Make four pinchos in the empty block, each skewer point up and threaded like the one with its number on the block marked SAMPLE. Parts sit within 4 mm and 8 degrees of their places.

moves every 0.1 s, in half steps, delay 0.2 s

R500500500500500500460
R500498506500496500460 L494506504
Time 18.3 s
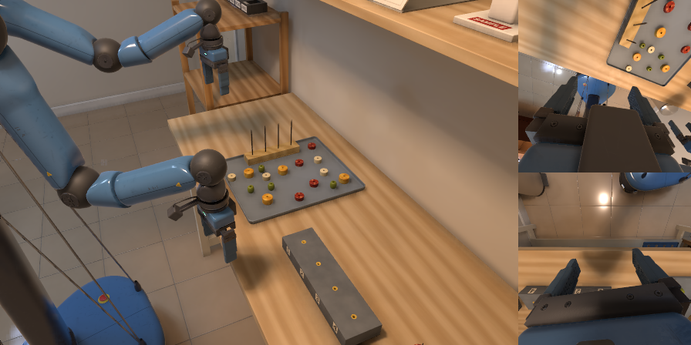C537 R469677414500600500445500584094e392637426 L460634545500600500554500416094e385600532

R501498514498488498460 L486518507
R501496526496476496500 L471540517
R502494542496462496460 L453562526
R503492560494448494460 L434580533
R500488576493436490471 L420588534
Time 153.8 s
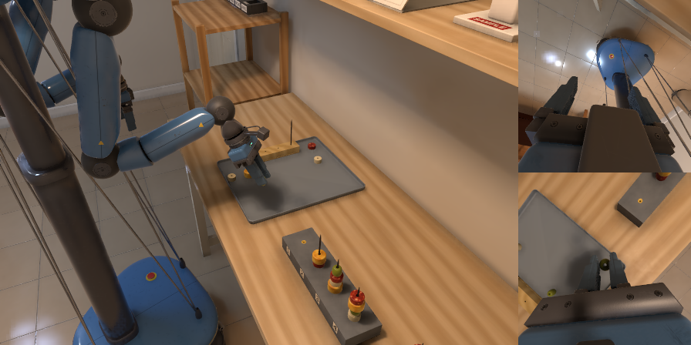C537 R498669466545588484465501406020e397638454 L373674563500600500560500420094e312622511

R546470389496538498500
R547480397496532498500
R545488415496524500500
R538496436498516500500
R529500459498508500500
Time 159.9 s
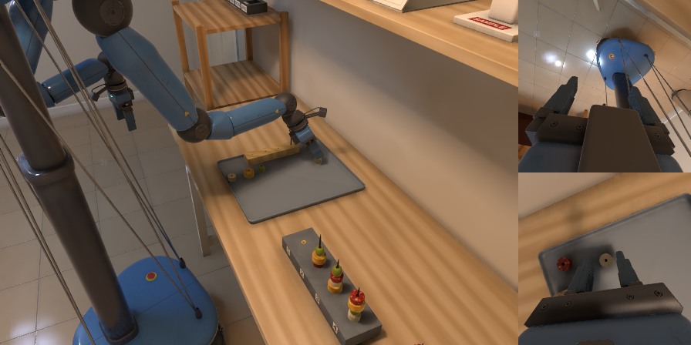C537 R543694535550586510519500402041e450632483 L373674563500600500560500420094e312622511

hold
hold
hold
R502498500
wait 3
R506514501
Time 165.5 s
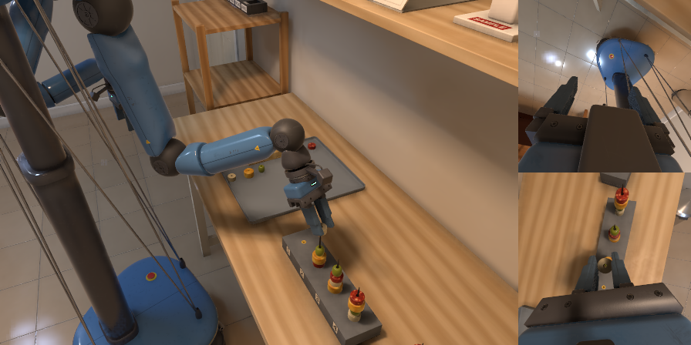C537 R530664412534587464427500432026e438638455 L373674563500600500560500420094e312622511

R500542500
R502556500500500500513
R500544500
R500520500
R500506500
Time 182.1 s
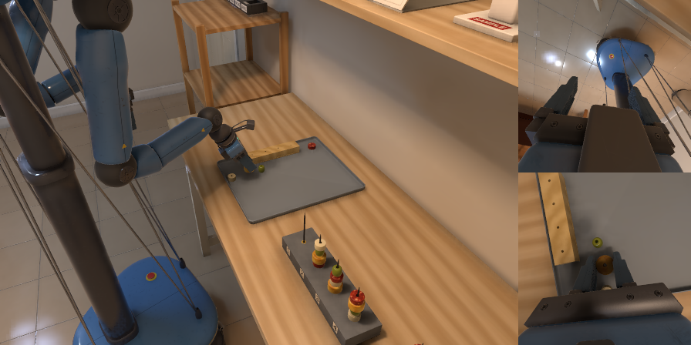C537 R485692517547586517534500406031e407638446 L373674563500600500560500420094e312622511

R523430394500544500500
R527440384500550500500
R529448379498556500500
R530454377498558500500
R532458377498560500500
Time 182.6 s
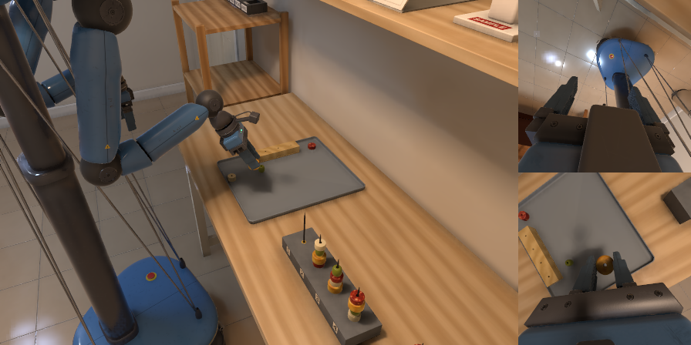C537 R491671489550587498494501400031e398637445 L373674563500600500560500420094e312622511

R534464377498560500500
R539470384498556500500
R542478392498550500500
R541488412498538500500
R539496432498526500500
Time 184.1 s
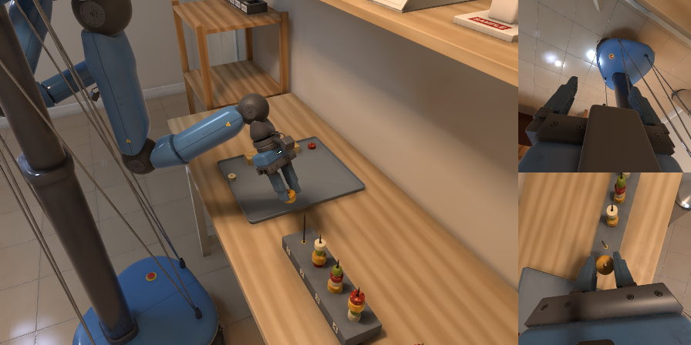C537 R515660438536587466431500428031e418640460 L373674563500600500560500420094e312622511

R523508479
R511510489
R504512497
R500516500
R500522500
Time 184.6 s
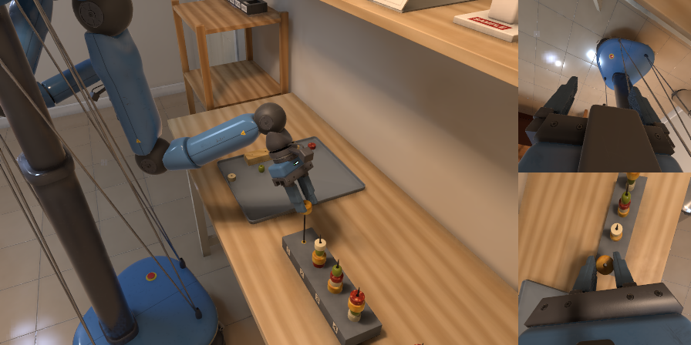C537 R523663431536587466431500427031e427640459 L373674563500600500560500420094e312622511

R500540498
R500560496
R500568498
R498566500
R498566500
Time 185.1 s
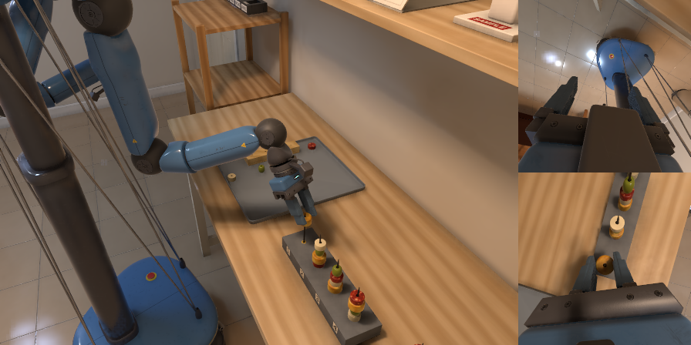C537 R523674430536587466431500428031e424640460 L373674563500600500560500420094e312622511

R500564500500500500515
R500542500
R500520502
hold
hold
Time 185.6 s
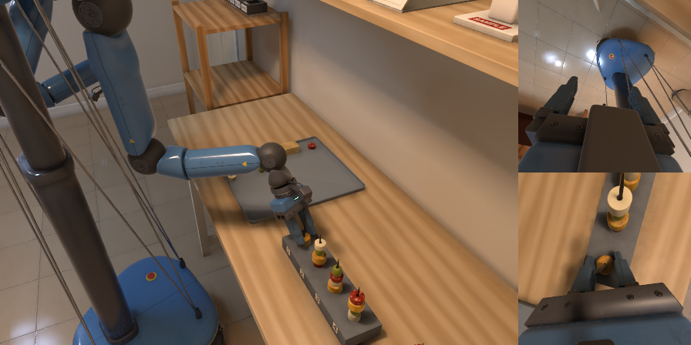C537 R523689430536587466431500428042e422640460 L373674563500600500560500420094e312622511

hold
hold
hold
R493490507
R483478520
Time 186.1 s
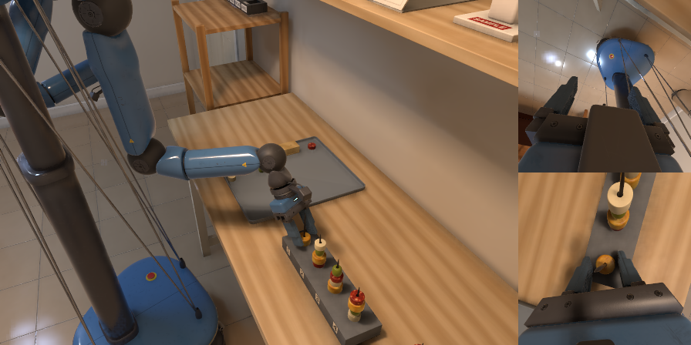C537 R523690431536587466431500427046e422640460 L373674563500600500560500420094e312622511

R474466543500496500500
R471458569500490500500
R482462598500476500500
R495470620500462500497
R508480630500452500500
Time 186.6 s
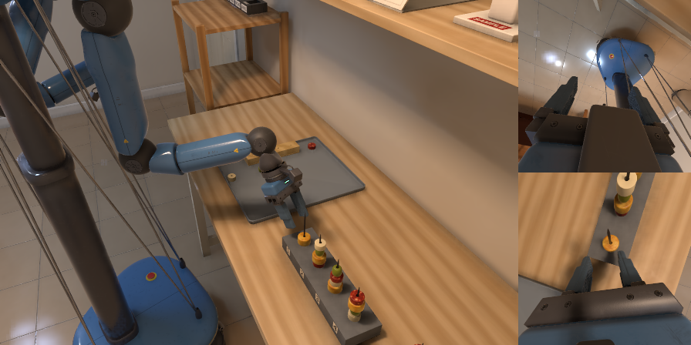C537 R517682443538587468436500423046e416640460 L373674563500600500560500420094e312622511

R518486633500446500500
R524490634502448500500
R524494634502454500500
R526496634502458500500
R527496636502460500500
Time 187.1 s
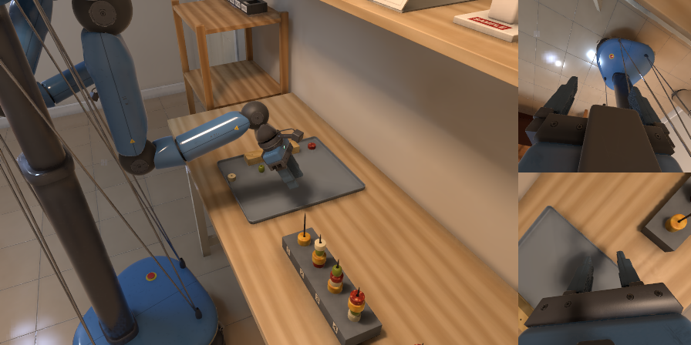C537 R520677478549586487475500403043e416640460 L373674563500600500560500420094e312622511

R528498634500462500500
R530502633500464500500
R530504633502466500500
R530506633502468500500
R530512631502474500500
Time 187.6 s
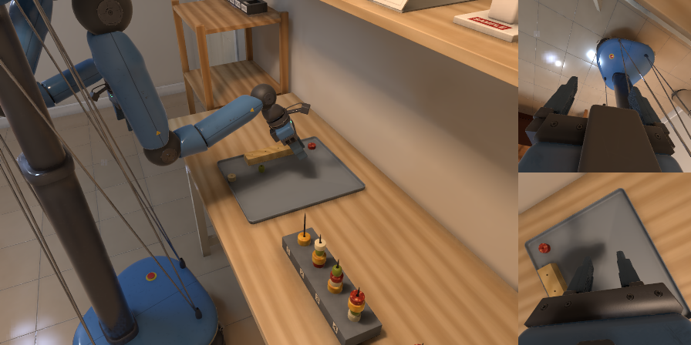C537 R527677515550587504510499401043e431639468 L373674563500600500560500420094e312622511

R532518627502478500500
R531530619502480500500
R531540605502482500500
R527548576502486498500
R522548549500488498500
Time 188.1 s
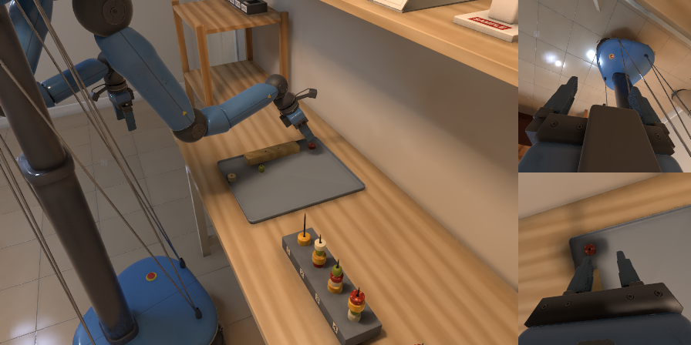C537 R536683549547587516532500405043e447633485 L373674563500600500560500420094e312622511

R513540526500492500500
R509524509
R504512500
hold
R500500500
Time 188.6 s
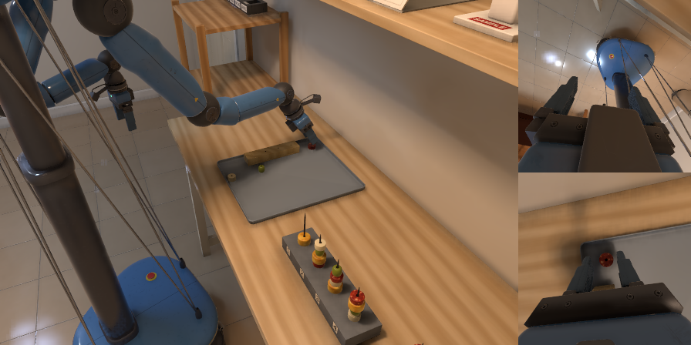C537 R540693558546587519539500408043e455626494 L373674563500600500560500420094e312622511

hold
R502502500
R508514503
R511524505
R510528503
R504526500500500500484
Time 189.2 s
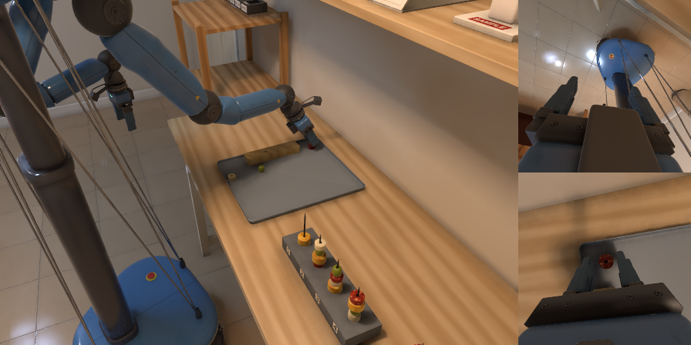C537 R541695559546587519539500408043e456625495 L373674563500600500560500420094e312622511

R502516500
R500506500
R498502500
hold
hold
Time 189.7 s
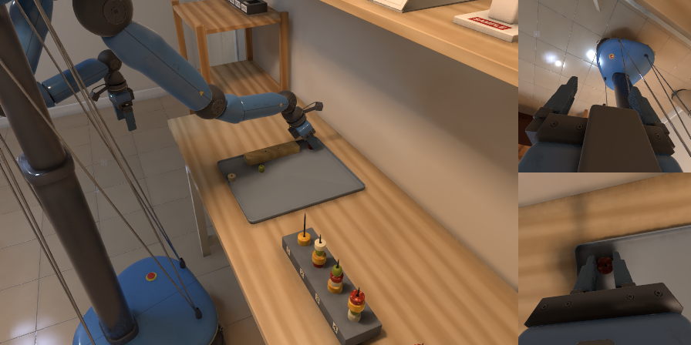C537 R542701559546587519539500408029e459622497 L373674563500600500560500420094e312622511

hold
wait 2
R500486500
R499468496
R492444483500506500500
R484428464500512500500
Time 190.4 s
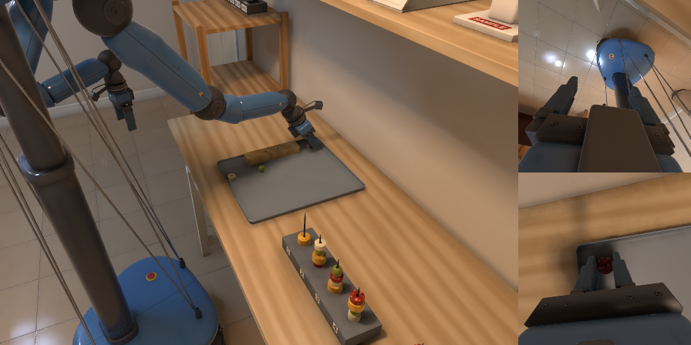C537 R542698559546587519539500408029e459623497 L373674563500600500560500420094e312622511

R472428434500514500500
R463434409500516500500
R459444394500518500500
R456456388500520500500
R454464383500524500500
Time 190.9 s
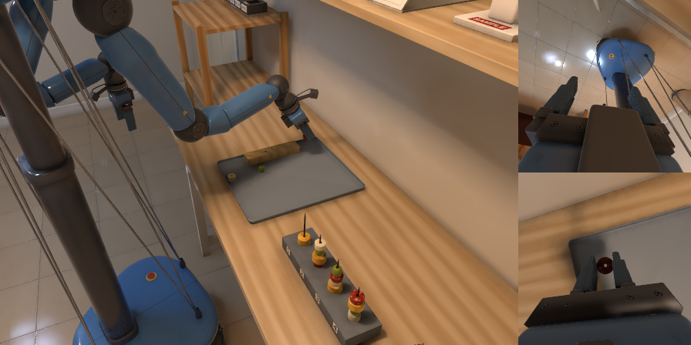C537 R535680543548586514528500404029e447632485 L373674563500600500560500420094e312622511

R454468381498528500500
R452470381498530500500
R452472381498532500500
R451474379500534502500
R451474379500536502500
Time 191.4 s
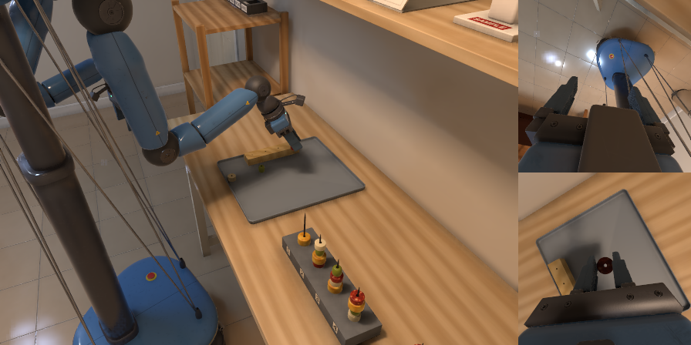C537 R523671514550586504507501400029e429640468 L373674563500600500560500420094e312622511

R453476377498538500500
R455478377498542500500
R457480376498550500500
R463482376498556502500
R477484378498554502500
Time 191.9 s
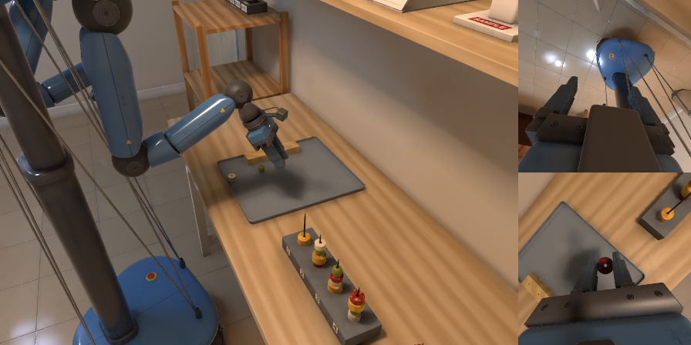C537 R509664477548587485468501405029e413640458 L373674563500600500560500420094e312622511

R492488386498548500500
R506496404498534500500
R517502426500520500500
R520504452500510500500
R517502474498504500500
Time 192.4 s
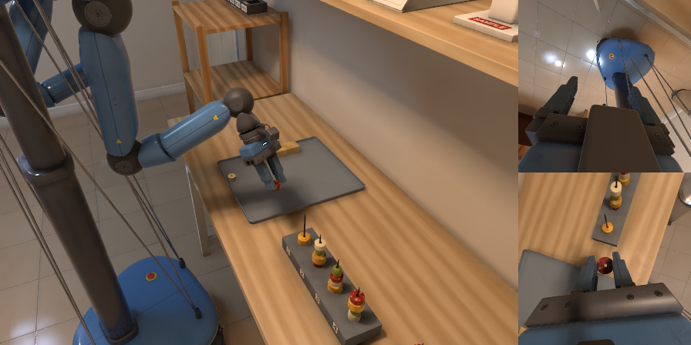C537 R505661448538587467434501425029e409640459 L373674563500600500560500420094e312622511

R509500489
hold
hold
R521500480
R545502459
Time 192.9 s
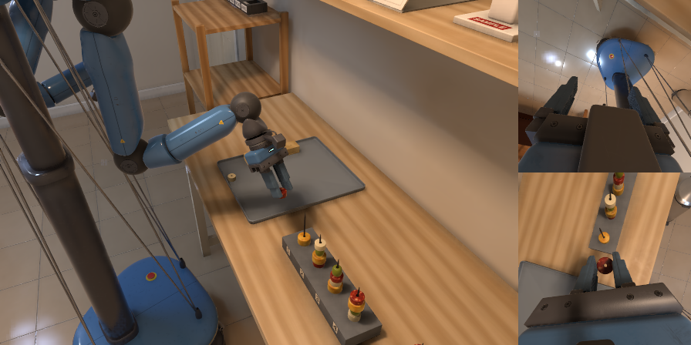C537 R508661443537587466431500427029e413640460 L373674563500600500560500420094e312622511

R554504452
R552506454
R541506465
R525508477
R511510489
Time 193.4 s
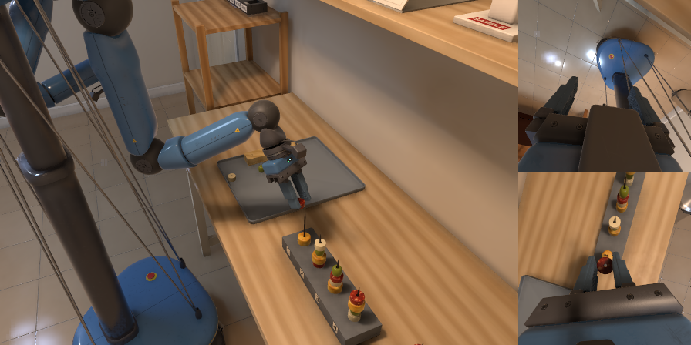C537 R519662434536587466431500427029e423640460 L373674563500600500560500420094e312622511

R504512497
R500516500
R498524500
R500546498
R500566498
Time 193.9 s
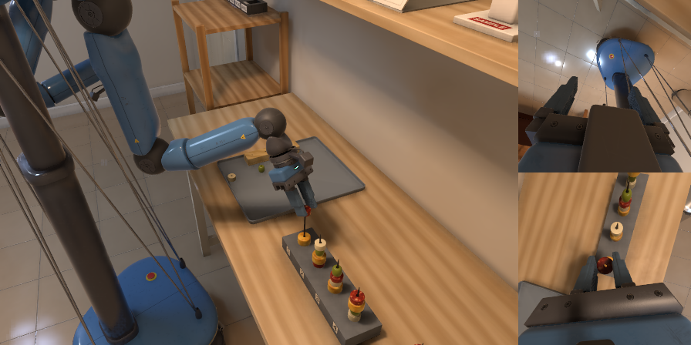C537 R523666430537587466431500427029e426640460 L373674563500600500560500420094e312622511

R498576500
R498572500500500500513
R500548500
R500522502
hold
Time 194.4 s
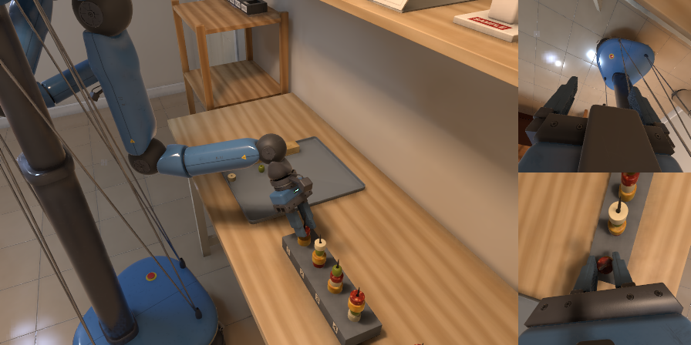C537 R523684430536587466431500427030e423640460 L373674563500600500560500420094e312622511

hold
hold
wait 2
R491490507
R482480518
R465468540500496500500
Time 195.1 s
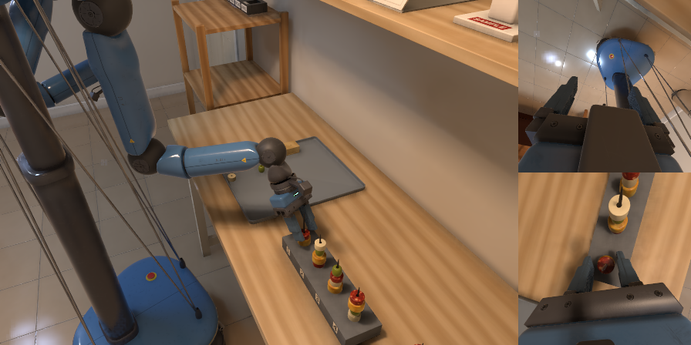C537 R523686430536587466431500427042e422640460 L373674563500600500560500420094e312622511

R448460562500490500500
R433464582502480502500
R428472596501470504494
R425480603501466504500
R426488608501462504500
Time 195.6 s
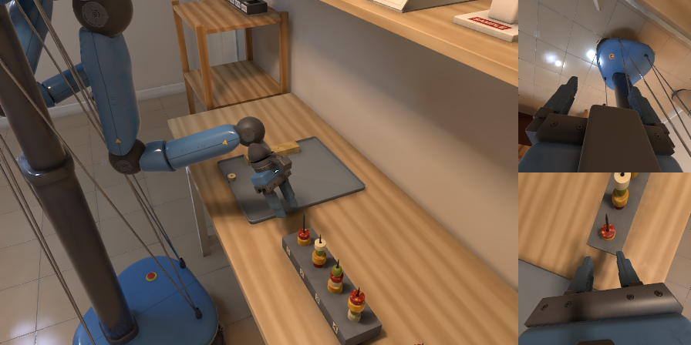C537 R511677444539587469437500422042e410640460 L373674563500600500560500420094e312622511

R426494610501458506500
R426498610503454506500
R428504612503448504500
R428510612502444502500
R430518612502442502500
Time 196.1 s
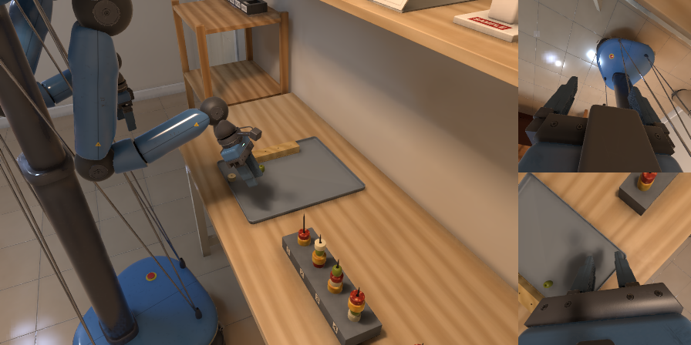C537 R489674476544589487475499403036e394636449 L373674563500600500560500420094e312622511

R432530612503440504500
R440546605504446502500
R452556593502454500500
R469560569502466502500
R486558545502478502500
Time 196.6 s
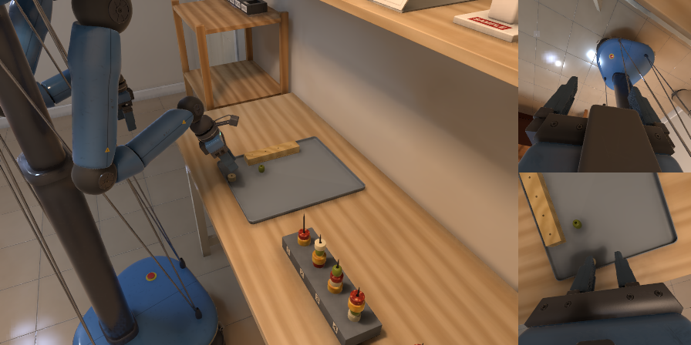C537 R471682505543590511526499403036e399634434 L373674563500600500560500420094e312622511

R497544526502488500500
R499528510
R500514502
hold
hold
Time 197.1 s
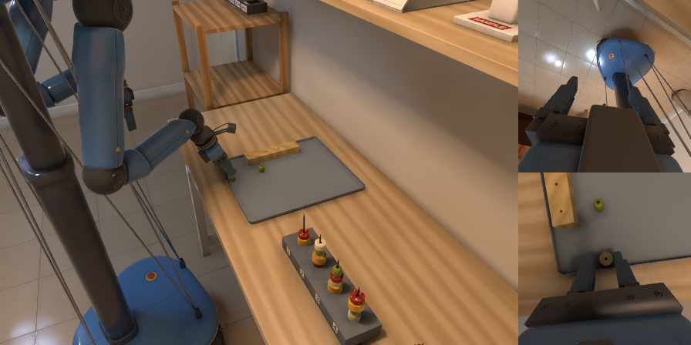C537 R468694514541590517540500408036e404635435 L373674563500600500560500420094e312622511

R510510503
R515522506
R512524503
R506522501500500500488
R502514500
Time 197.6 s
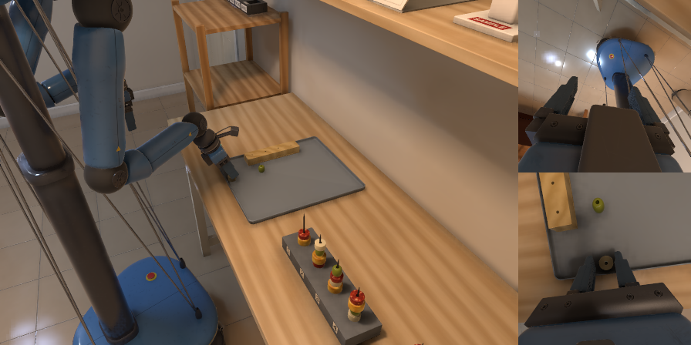C537 R470697515541590518540500408036e404636437 L373674563500600500560500420094e312622511

R500506500
hold
hold
hold
hold
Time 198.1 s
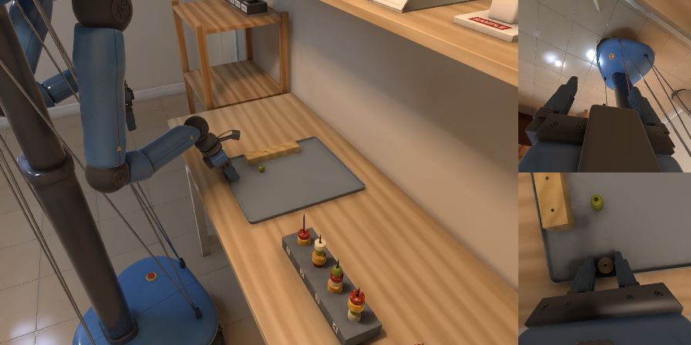C537 R471700515541590518540500408036e404636438 L373674563500600500560500420094e312622511

hold
hold
R500484498
R500466496500502500500
R506442483500510500500
R515420464500520500500
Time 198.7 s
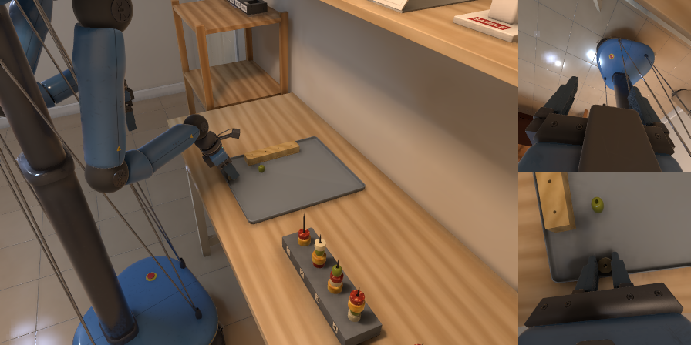C537 R471697514541590517539500408026e404636437 L373674563500600500560500420094e312622511

R528414439500530500500
R539416414500538500500
R543426399498546500500
R546436391498552500500
R551446385500556500500
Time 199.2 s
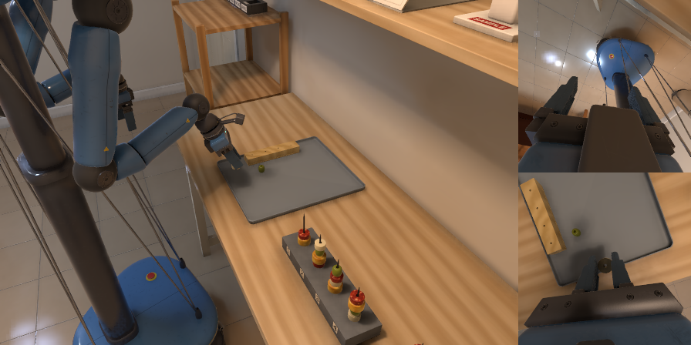C537 R477676499543590507514501401026e398635437 L373674563500600500560500420094e312622511

R553454384500556500500
R555462382498556500500
R559470382498554500500
R563478387498550500500
R562484395498542500500
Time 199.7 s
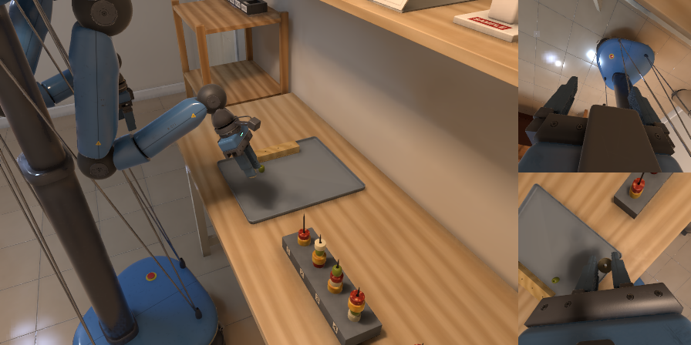C537 R490664470542590487468501405026e394637451 L373674563500600500560500420094e312622511

R555490414498532500500
R548496436498522500500
R535500458498512500500
R521502476
R509502491
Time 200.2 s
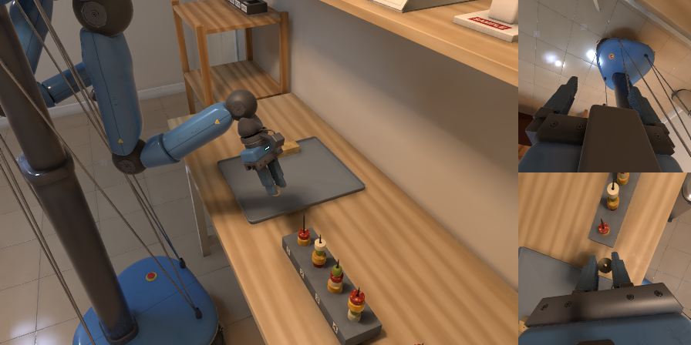C537 R506660444534590473437501422026e412640460 L373674563500600500560500420094e312622511

hold
hold
R525500481
R547502462
R554502454
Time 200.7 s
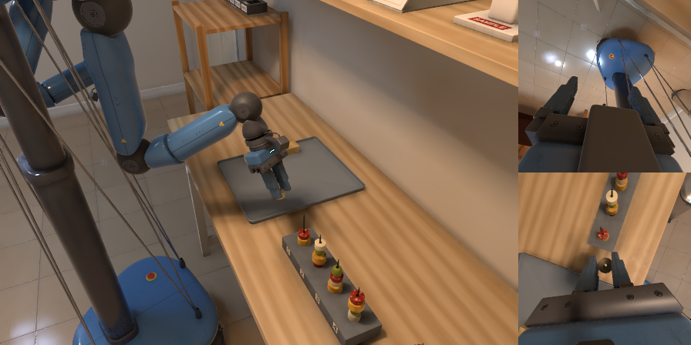C537 R508661442534590473436500423026e415640461 L373674563500600500560500420094e312622511

R552504456
R540506467
R525508479
R511510489
R502512496
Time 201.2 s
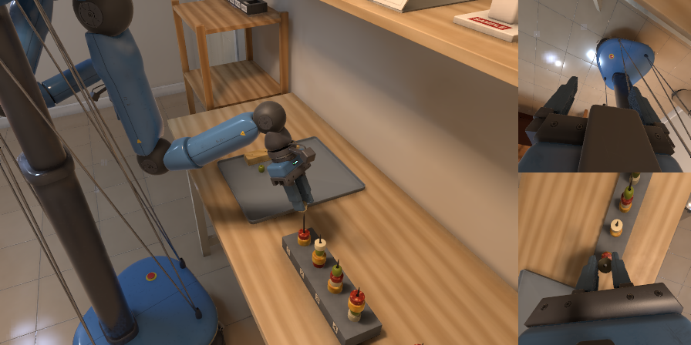C537 R521662431534590473436500423026e428640459 L373674563500600500560500420094e312622511

R500516500
R500522502
R504538502
R504554502
R502562502
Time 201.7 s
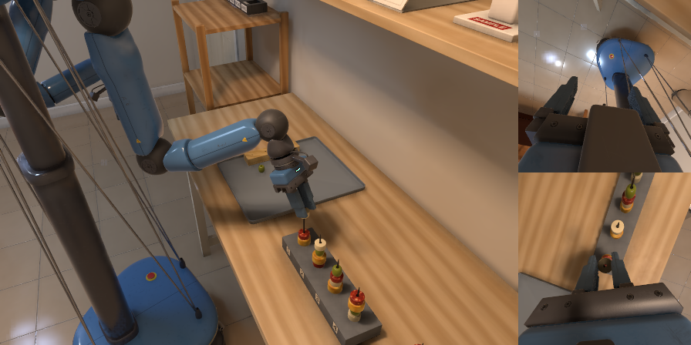C537 R522666430534590472436500423026e428640459 L373674563500600500560500420094e312622511

R500558500500500500513
R500538500
R500518500
R500506500
hold
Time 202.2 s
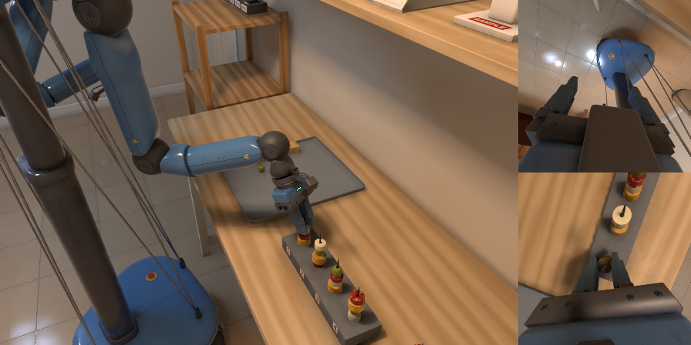C537 R523680430534590472436500423026e425640459 L373674563500600500560500420094e312622511

hold
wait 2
R491490509
R481480520
R467470540500496500500
R454462563500490500500
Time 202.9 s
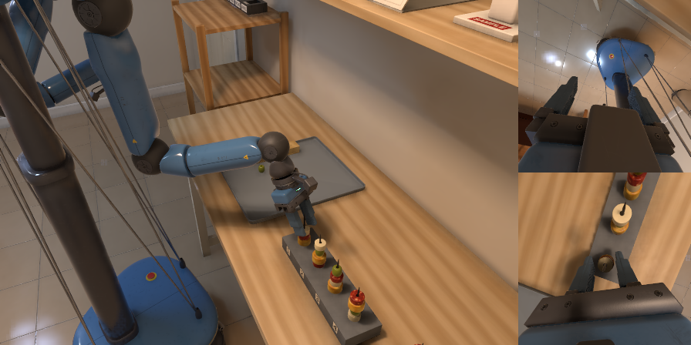C537 R522681431534590472436500423039e424640460 L373674563500600500560500420094e312622511

R449468588498478498500
R450480609498466498497
R455492619500456498500
R460500624502452498500
R462506626502452498500
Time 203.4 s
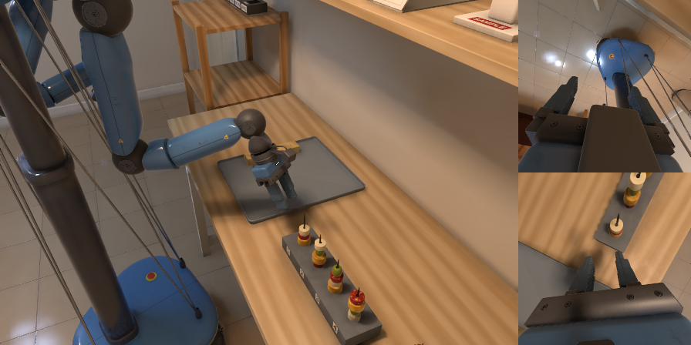C537 R512673448538589476446500416039e410640460 L373674563500600500560500420094e312622511

R464510627500452496500
R466514627500452496500
R468518629502452496500
R468524627502454498500
R470530625500458498500
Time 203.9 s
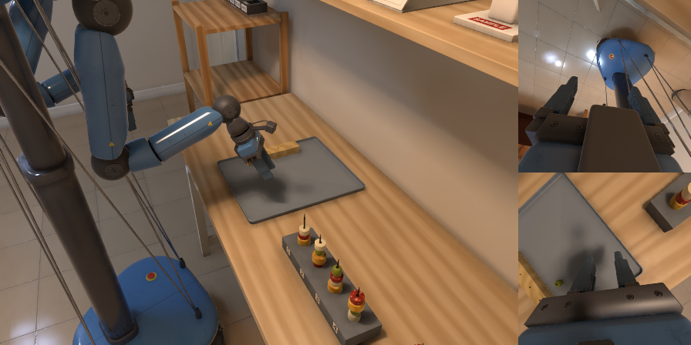C537 R501674481547588494487500401036e402638452 L373674563500600500560500420094e312622511

R477542616500464498500
R485554601502470498500
R495556574502478498500
R500554548502484500500
R503542527502490500500
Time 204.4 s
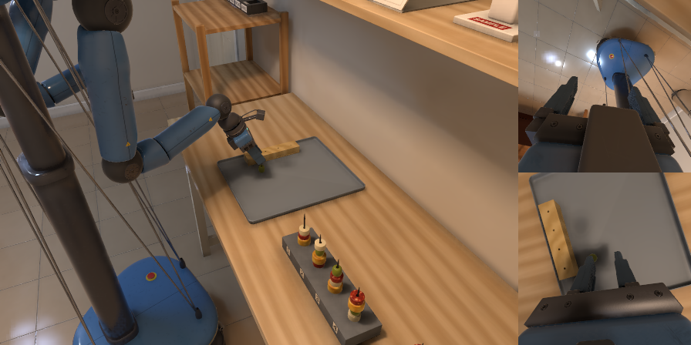C537 R493684517548587513527500404036e410640451 L373674563500600500560500420094e312622511

R503526510
R502512502
hold
hold
hold
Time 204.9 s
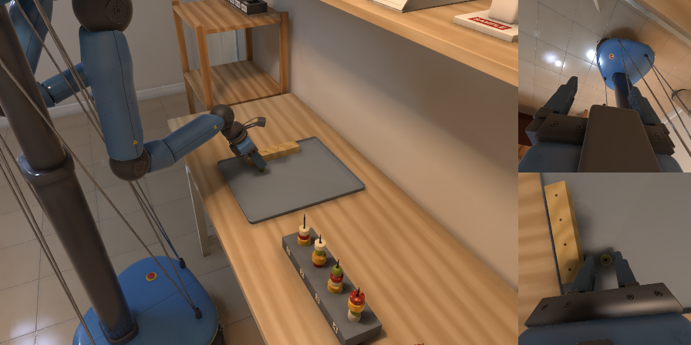C537 R493694524547586518535500406036e413640453 L373674563500600500560500420094e312622511

R502502500
R504506500
R504510502
R502510502
R502510500
R504510500
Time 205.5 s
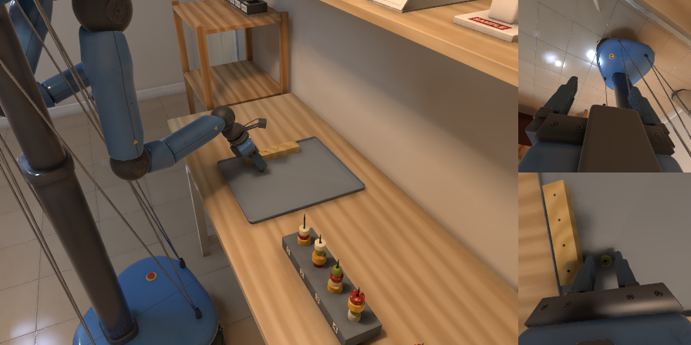C537 R494695524547587518535500406036e413640454 L373674563500600500560500420094e312622511

R504510500
R504510500
R504510502
R504510502
R502506500
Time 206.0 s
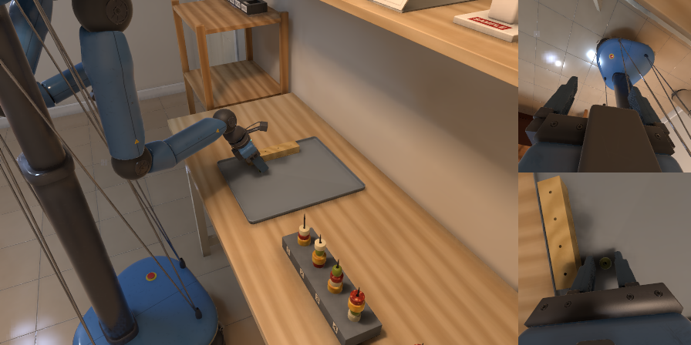C537 R495698524547587518535500406036e414640455 L373674563500600500560500420094e312622511

hold
R500500500500500500483
hold
hold
hold
